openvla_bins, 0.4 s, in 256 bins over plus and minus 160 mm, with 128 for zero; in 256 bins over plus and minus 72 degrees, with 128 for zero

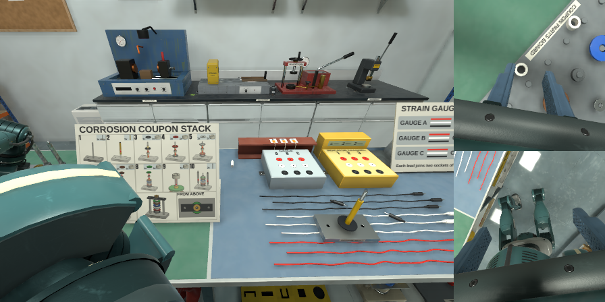R 291 11 74, 0 83 56, 72 39 -57, 110. L -666 132 544, -43 86 26, -52 -47 71, 38. Base. Head 44 34. Camera 501, 0 -83 -56

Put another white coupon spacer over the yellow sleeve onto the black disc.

128 128 128 128 128 128 255 124 145 127 128 128 128 87 128 128 128 128 128
